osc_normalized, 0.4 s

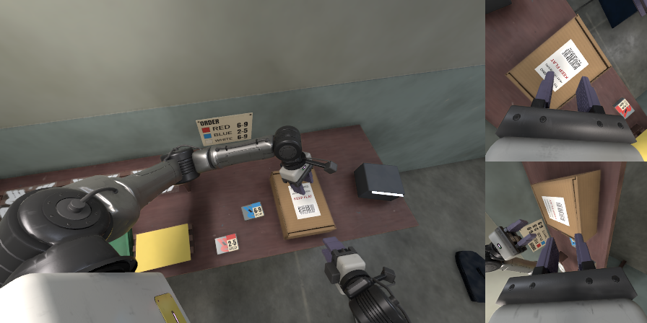R 429 -62 168, 39 66 -64, -33 -55 -77, 30. L 505 114 183, 10 -52 -85, -98 -20 0, 40. Base. Camera 202 50 778, 31 37 -88, 77 -64 0

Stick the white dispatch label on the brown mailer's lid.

done
